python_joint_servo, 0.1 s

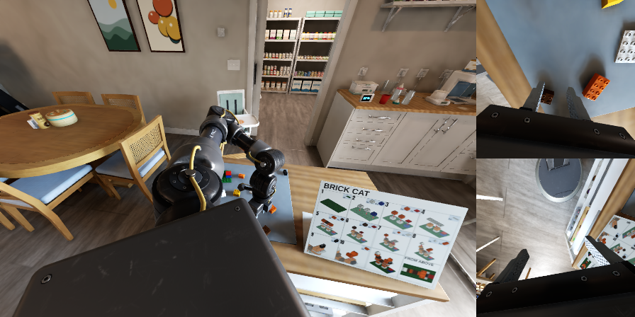R joints 126 22 -93 132 -74 32 -156, 364 -130 369, 0 0 -100, 0 100 0, 110. L joints 77 69 -103 134 -75 -21 88, 311 395 74, 0 0 -100, 90 43 0, 44. Torso joints 803. Base. Head 67 39. Camera 84 79 690, 30 72 -63, 92 -39 0
right.servo_j([2.204, 0.388, -1.618, 2.312, -1.293, 0.558, -2.723])
right.gripper.move(0.110)
left.servo_j([1.339, 1.206, -1.798, 2.341, -1.301, -0.367, 1.544])
left.gripper.move(0.044)
torso.move(0.803)
base.move(0.000, 0.000, 0.000)
head.move(1.171, 0.679)

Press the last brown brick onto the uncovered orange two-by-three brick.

right.servo_j([2.205, 0.389, -1.616, 2.313, -1.293, 0.560, -2.722])
left.servo_j([1.373, 1.051, -1.889, 2.351, -1.279, -0.413, 1.617])
